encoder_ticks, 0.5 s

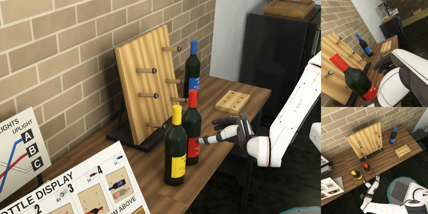R joints -34 38 100 151 -107 70, 639 57 163, 74 -54 -40, -59 -81 0, 105, tips 21 4 176, 30 130 178, 6 130 178, -18 130 173, -39 132 153. Torso joints 489. Base. Camera 930 1244 897, -8 -88 -47, -100 8 2
1665,2486,3184,3761,830,2850,105,21,4,176,30,130,178,6,130,178,-18,130,173,-39,132,153,489,0,0,2048

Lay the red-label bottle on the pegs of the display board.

1677,2492,3183,3739,851,2838,105,21,4,176,30,129,178,6,130,178,-18,130,173,-39,132,153,489,0,0,2048
